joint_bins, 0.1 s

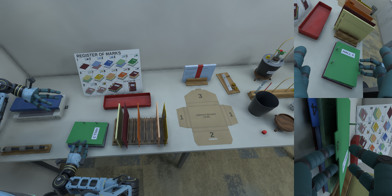R joints 22 24 -91 109 -49 -87 95, 390 -21 54, 94 0 -34, 34 1 94, 18, tips 18 -18 131, 19 17 131, -19 17 131, -19 -17 131. L joints 42 21 -12 75 -94 97 -127, 553 118 240, -1 -87 -49, -87 -24 43, 112, tips 19 66 131, 19 -66 131, -19 -66 131, -19 66 131. Torso joints 739. Base. Camera 106 -427 909, 58 6 -81, 6 -100 -3

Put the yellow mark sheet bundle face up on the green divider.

128 129 126 136 121 122 121 41 128 128 128 128 128 128 128 128 128 128 128 128 128 128 128 128 128 128 128 255 128 128 128 128 128 128 128 128 128 128 128 128 128 128 128 128
